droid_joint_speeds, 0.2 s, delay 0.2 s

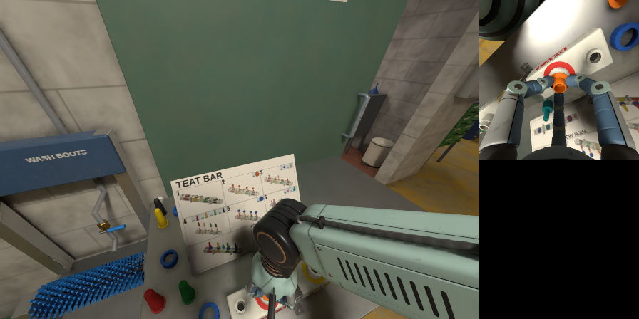R joints -21 -29 144 -6 54 -1, 179 62 95, 0 -1 -100, 91 42 0, 23, tips 0 -18 147, 17 10 146, -17 10 147. Torso joints 127. Base. Camera 71 179 574, 77 -29 -56, -36 -93 0

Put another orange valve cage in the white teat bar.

[-0.53, -0.09, -0.22, -0.09, 0.36, 0.53, 0.72, 0.000, 0.000, 0.000, -0.001, -0.007, -0.001, 0.000, 0.000, 0.000, 0.000, 0.000, 0.000, 0.00]
